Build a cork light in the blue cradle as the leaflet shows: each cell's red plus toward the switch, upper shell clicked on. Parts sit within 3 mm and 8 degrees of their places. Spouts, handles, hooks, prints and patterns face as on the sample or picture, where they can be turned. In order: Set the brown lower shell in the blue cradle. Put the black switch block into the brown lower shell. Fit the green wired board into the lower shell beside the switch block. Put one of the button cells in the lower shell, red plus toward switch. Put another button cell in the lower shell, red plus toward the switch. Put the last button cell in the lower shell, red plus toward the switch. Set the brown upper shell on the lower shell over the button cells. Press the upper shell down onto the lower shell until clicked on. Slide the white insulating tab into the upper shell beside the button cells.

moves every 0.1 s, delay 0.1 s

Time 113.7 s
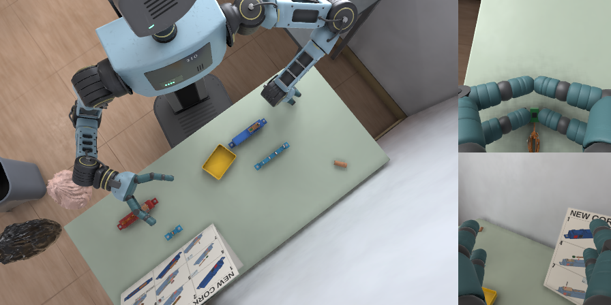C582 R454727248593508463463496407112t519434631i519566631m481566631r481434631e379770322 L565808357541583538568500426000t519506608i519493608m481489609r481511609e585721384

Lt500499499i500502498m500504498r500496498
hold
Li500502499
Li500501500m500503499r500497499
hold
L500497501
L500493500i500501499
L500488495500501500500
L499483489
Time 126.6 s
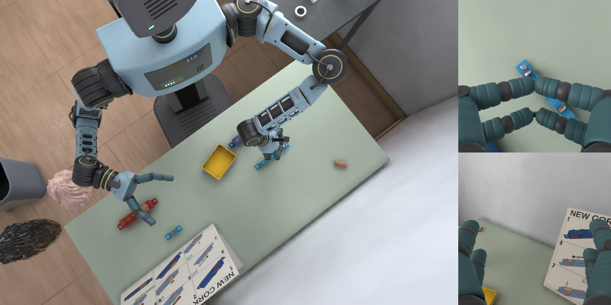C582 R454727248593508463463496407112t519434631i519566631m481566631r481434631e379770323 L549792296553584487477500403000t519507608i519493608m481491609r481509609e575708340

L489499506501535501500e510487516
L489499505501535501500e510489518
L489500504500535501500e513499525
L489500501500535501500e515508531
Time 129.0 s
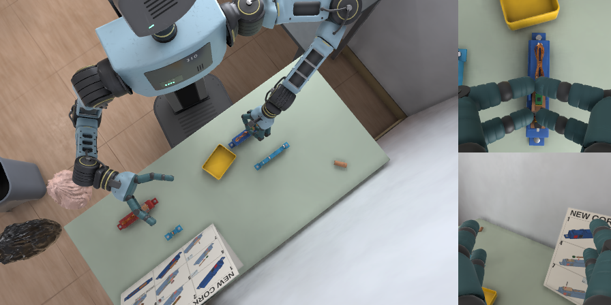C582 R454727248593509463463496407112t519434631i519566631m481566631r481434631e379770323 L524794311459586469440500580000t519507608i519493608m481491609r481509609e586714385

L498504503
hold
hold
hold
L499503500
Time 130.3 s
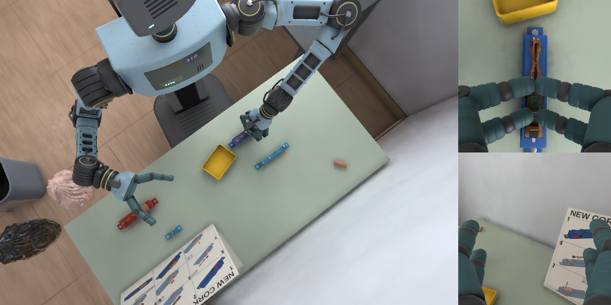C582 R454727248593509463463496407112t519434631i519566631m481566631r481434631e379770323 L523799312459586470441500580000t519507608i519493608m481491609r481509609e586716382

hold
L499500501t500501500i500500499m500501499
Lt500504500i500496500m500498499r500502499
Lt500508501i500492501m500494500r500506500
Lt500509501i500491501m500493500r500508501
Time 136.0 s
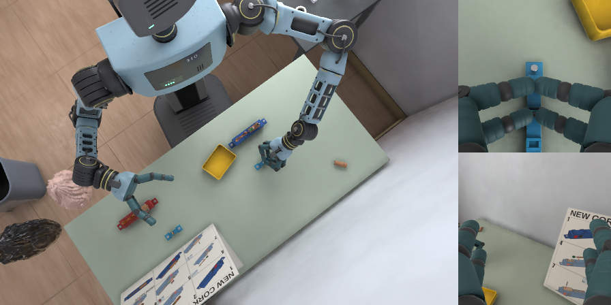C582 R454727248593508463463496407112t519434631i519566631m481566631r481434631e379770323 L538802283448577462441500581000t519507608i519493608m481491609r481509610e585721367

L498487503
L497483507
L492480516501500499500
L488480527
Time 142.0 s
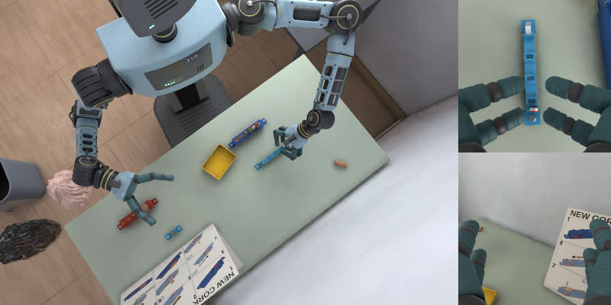C582 R454727248593509463463496407112t519434631i519566631m481566631r481434631e379770323 L552797294453583470446500584017t519517609i519484609m481483609r481516609e586715378

L499514501
L499513500
L499510501
L499507501
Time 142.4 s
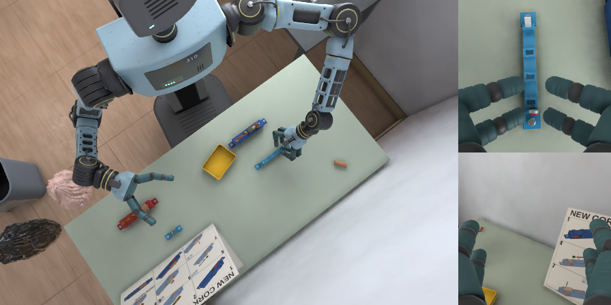C582 R454727248593509463463496407112t519434631i519566631m481566631r481434631e379770323 L552802294453583470445500584017t519517609i519484609m481483609r481516609e586717376

hold
hold
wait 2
L500499500t500495500i500505500m500505500r500495500
hold
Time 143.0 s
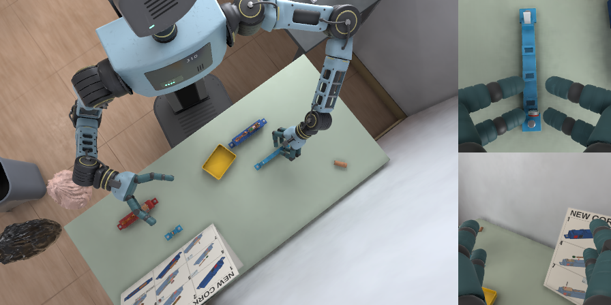C582 R454727248593509463463496407112t519434631i519566631m481566631r481434631e379770323 L552803294453583470445500584017t519517609i519484609m481483609r481516609e586718376

Lt500495500i500505500m500505500r500495500
Lt500495500i500505500m500505500r500495500
Lt500495500i500505500m500505500r500495500
Lt500495500i500505500m500505500r500495500
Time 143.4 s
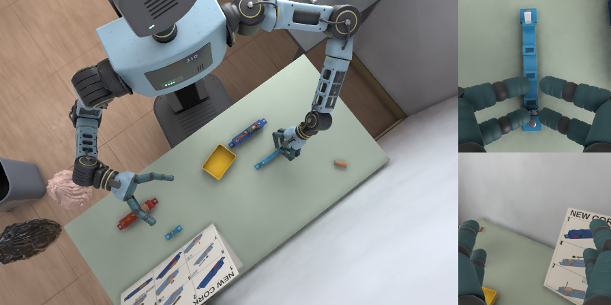C582 R454727248593509463463496407112t519434631i519566631m481566631r481434631e379770323 L552803294453583470445500584006t519511609i519489609m481489609r481511609e586718376

Lt500495500i500505500m500505500r500495500
Lt500499499i500501499m500501499r500498499
Lt500499498i500503497m500504497r500496496
Lt500500498i500501498m500502497r500498497
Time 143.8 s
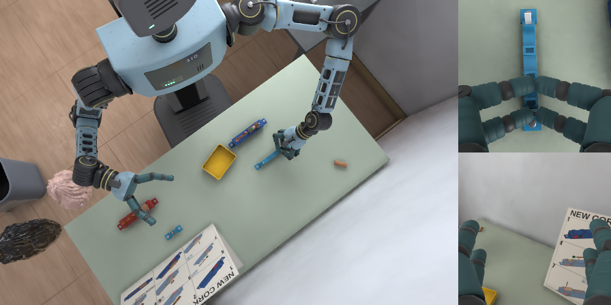C582 R454727248593508463463496407112t519434631i519566631m481566631r481434631e379770323 L552803294453583470445500584000t519506610i519493610m481491610r481508611e586718376

hold
hold
Li500501499
hold
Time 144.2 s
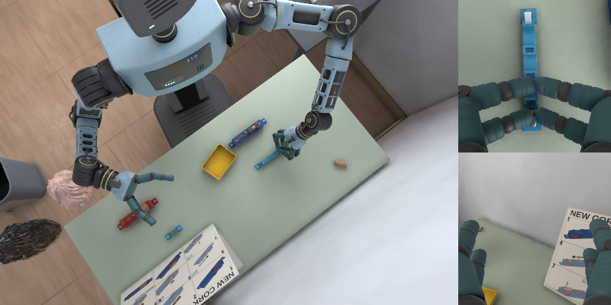C582 R454727248593509463463496407112t519434631i519566631m481566631r481434631e379770323 L552803294453583470445500584000t519507608i519493609m481491609r481509609e586718376

L499498501
L499495501
L499490501
L498485502499500501500
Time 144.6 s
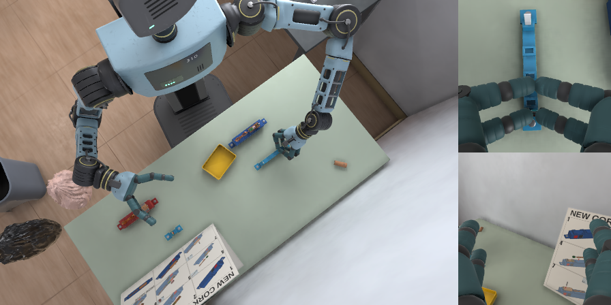C582 R454727248593509463463496407112t519434631i519566631m481566631r481434631e379770323 L552802294453583470445500584000t519507608i519493608m481491609r481509609e586717377

L495481504498499503500
L491479507496499506500
L486479512493499510500
L480482517491499514500
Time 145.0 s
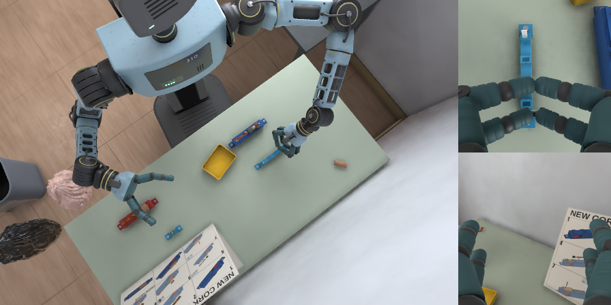C582 R454727248593508463463496407112t519434631i519566631m481566631r481434631e379770323 L550796296450580466444500583000t519507608i519493608m481491609r481509609e586716381

L479487518491499514500
L482492514493499511500
L485497511495499507500
L487499509497499505500e496507512
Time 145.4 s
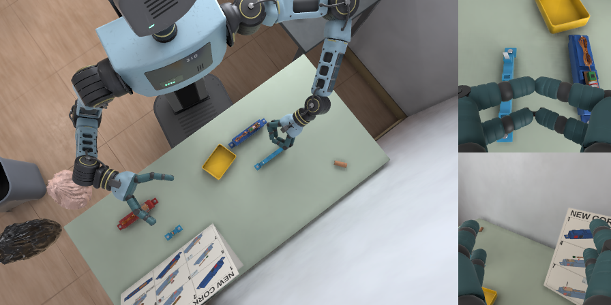C582 R454727248593508463463496407112t519434631i519566631m481566631r481434631e379770323 L544791301439568458443500582000t519507608i519493608m481491609r481509609e585716390

L487499509497500504500e496509512
L489499510498500504500e494513516
L489498509497500504500e494513515
L489499510497499504500e492515517
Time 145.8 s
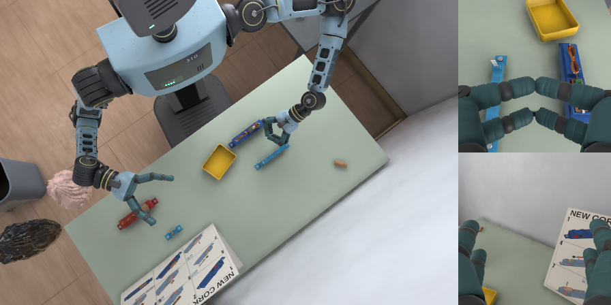C582 R454727248593508463463496407112t519434631i519566631m481566631r481434631e379770323 L539791304436563456443499582000t519507608i519493608m481491609r481509609e584719394

L482499515498498503500e494504517
L471500523500497500500e496492515
L468501524502498498500e499486511
L473501520503498496500e499489507
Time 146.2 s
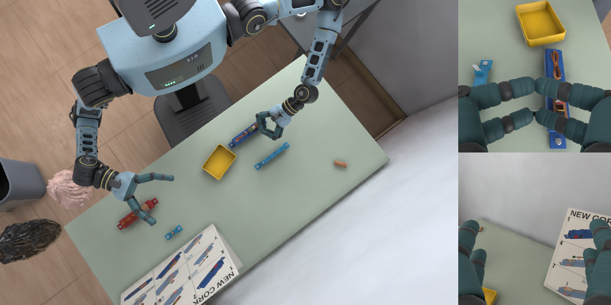C582 R454727248593508463463496407112t519434631i519566631m481566631r481434631e379770323 L530791311437562454441499580000t519507608i519493608m481491609r481509609e582719401

L483504513503499496500
L491506506
L496507502501500499500
L498507501
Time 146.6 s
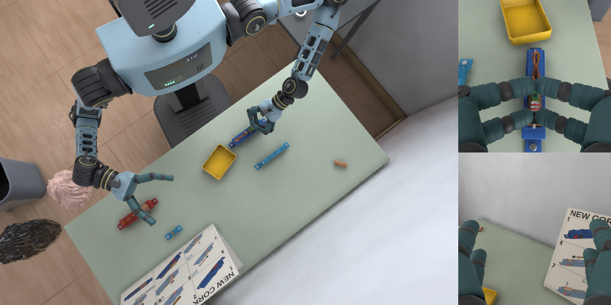C582 R454727248593508463463496407112t519434631i519566631m481566631r481434631e379770323 L526792314439565455440499580000t519507608i519493608m481491609r481509609e581719402

L499505501
hold
hold
hold
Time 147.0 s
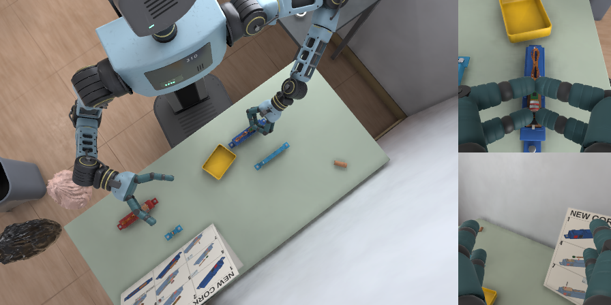C582 R454727248593509463463496407112t519434631i519566631m481566631r481434631e379770323 L526794314439565455440499580000t519507608i519493608m481491609r481509609e581720402

L500502501
L500503501
L499504500
hold
L498502500
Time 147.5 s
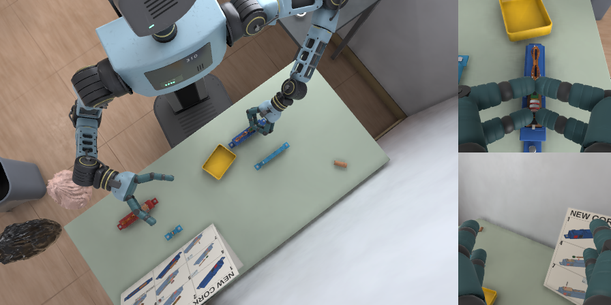C582 R454727248593509463463496407112t519434631i519566631m481566631r481434631e379770323 L526795314439565455440499580000t519507608i519493608m481491609r481509609e581721401

hold
L499502501501500499500
L499503501502500497500
L497505500506501493500
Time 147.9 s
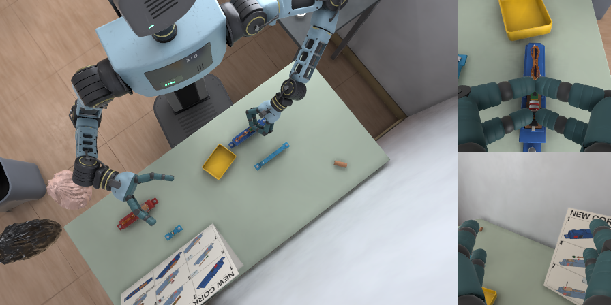C582 R454727248593509463463496407112t519434631i519566631m481566631r481434631e379770323 L526796314440567456440499580000t519507608i519493608m481491609r481509609e581722401

L496505499509501488500
L497506498511500485500
L498505498510499485500
L500503498507499489500
